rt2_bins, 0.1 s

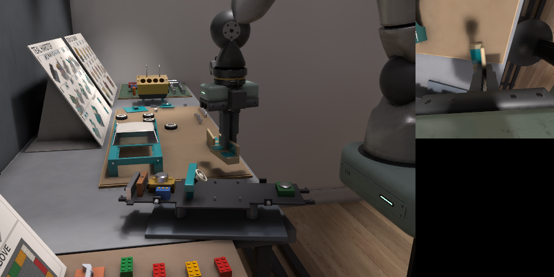R 406 -47 81, 0 0 -100, -97 -23 0, 6. Base. Camera 581 687 323, -17 -94 -30, -98 17 0

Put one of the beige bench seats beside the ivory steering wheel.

0 133 146 137 128 128 118 255 128 128 128
